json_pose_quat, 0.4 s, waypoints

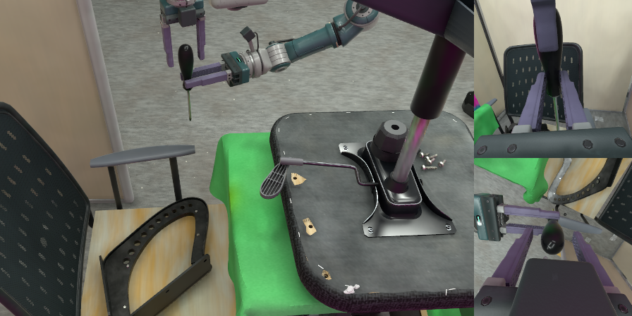R 320 -99 1017, 0 0 -100, 43 -90 0, 60. L 320 -98 956, 42 -91 0, -91 -42 0, 21. Camera 1210 28 1623, -70 -1 -72, -3 100 2
{"right": {"position": [0.320, -0.099, 1.017], "rotation": [0.001, -0.976, -0.218, 0.001], "gripper": 0.060}, "left": {"position": [0.320, -0.098, 0.956], "rotation": [0.381, 0.597, -0.380, 0.595], "gripper": 0.021}}

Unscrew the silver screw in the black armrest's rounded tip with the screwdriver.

{"right": {"rotation": [0.001, -0.976, -0.218, 0.000], "gripper": 0.012}, "left": {"gripper": 0.000}}
